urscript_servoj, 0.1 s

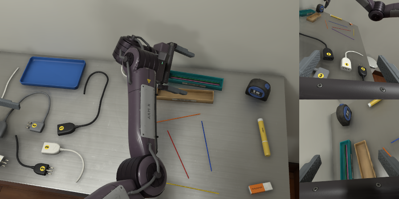R joints 54 29 -31 66 -42 -102 -32, 671 -419 128, 20 -75 -63, -92 7 -39, 110. L joints 40 63 -56 102 -36 50 -121, 449 94 117, -5 -99 -13, -95 1 31, 110. Torso joints 652. Camera 63 -484 916, 53 17 -83, 18 -98 -8
servoj([0.9491, 0.5054, -0.5463, 1.1475, -0.7362, -1.7773, -0.5552]) # right
rq_move(0) # right
servoj([0.6932, 1.0995, -0.9839, 1.7729, -0.6320, 0.8652, -2.1153]) # left
rq_move(0) # left
set_torso([0.652])

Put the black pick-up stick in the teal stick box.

halt
